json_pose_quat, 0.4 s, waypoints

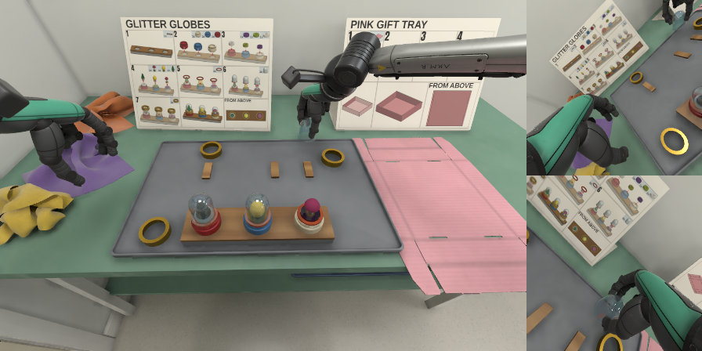R 650 -115 88, 0 0 -100, 98 19 0, 36, tips 15 20 124, 24 71 125, 7 70 125, -10 40 60, -21 40 54. L 442 280 164, 0 0 -100, -99 16 0, 55, tips 15 -11 124, 24 -82 126, 6 -81 125, -10 -40 66, -21 -39 60. Base. Head 0 35. Camera 179 0 417, 68 0 -74, 0 -100 0
{"right": {"position": [0.650, -0.115, 0.088], "rotation": [0.002, 0.637, 0.771, 0.000], "gripper": 0.036, "thumb": [0.015, 0.020, 0.124], "index": [0.024, 0.071, 0.125], "middle": [0.007, 0.070, 0.125], "ring": [-0.010, 0.040, 0.060], "little": [-0.021, 0.040, 0.054]}, "left": {"position": [0.442, 0.280, 0.164], "rotation": [0.001, -0.648, 0.762, 0.001], "gripper": 0.055, "thumb": [0.015, -0.011, 0.124], "index": [0.024, -0.082, 0.126], "middle": [0.006, -0.081, 0.125], "ring": [-0.010, -0.040, 0.066], "little": [-0.021, -0.039, 0.060]}, "base": [0.000, 0.000, 0.000], "head": [-0.002, 0.612]}

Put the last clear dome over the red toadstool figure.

{"right": {"position": [0.650, -0.115, 0.100], "rotation": [-0.002, 0.637, 0.771, 0.001], "gripper": 0.022, "thumb": [0.016, 0.031, 0.122], "index": [0.023, 0.066, 0.124], "middle": [0.006, 0.065, 0.124], "ring": [-0.011, 0.042, 0.057], "little": [-0.022, 0.042, 0.051]}, "left": {"position": [0.442, 0.280, 0.165], "rotation": [0.000, -0.647, 0.762, 0.000], "index": [0.024, -0.081, 0.126]}, "base": [0.000, 0.001, 0.001], "head": [-0.004, 0.614]}
